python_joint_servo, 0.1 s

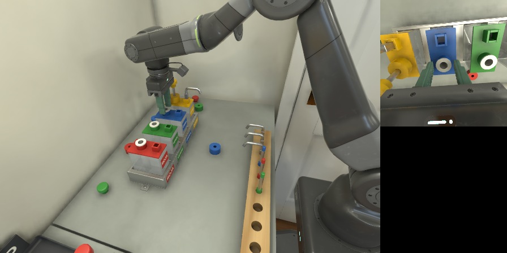R joints 9 44 59 0 77 -10, 643 -161 148, 0 -1 -100, -1 100 -1, 41. Torso joints 454. Base. Camera 342 376 516, 29 -74 -61, -95 -32 -7
arm.servo_j([0.158, 0.760, 1.035, -0.009, 1.347, -0.166])
arm.gripper.move(0.041)
torso.move(0.454)
base.move(0.000, 0.000, 0.000)

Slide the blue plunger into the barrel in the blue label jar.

arm.servo_j([0.158, 0.738, 1.028, -0.009, 1.376, -0.166])
arm.gripper.move(0.046)
